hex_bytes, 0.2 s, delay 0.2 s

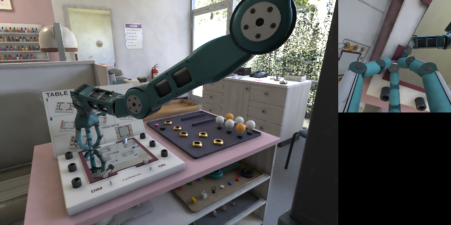R -339 375 734, 0 100 0, 45 0 -89, 16, tips 0 -16 152, 13 7 152, -16 9 151. Base. Camera 427, -1 30 95, 100 2 0

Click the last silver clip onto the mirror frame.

7FA800807800800800FE4800800800800800800800800800800800800
